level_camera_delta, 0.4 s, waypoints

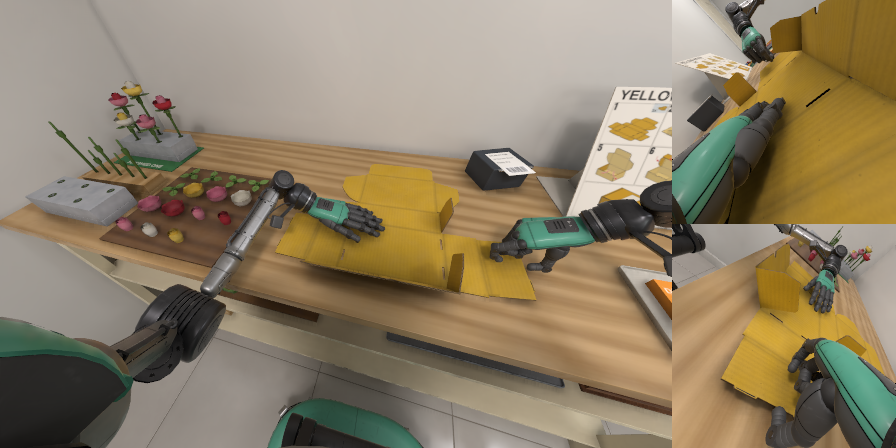R 363 421 267, -8 100 1, -95 -8 30, 29, tips 15 17 107, 16 79 109, 6 44 74, -10 40 66, -21 39 60. L 7 477 399, 30 95 -4, -93 31 21, 30, tips 56 -104 74, 27 -143 97, 4 -154 102, -18 -148 94, -40 -123 85. Base. Camera 1275, -3 72 69, 100 4 0

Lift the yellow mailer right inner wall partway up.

R469493510500500500503t500498501i500500500m500499500r500500500l501500500 L498517497500502511485t499501501i499506506m506526521r500500500l500500500 B500500500
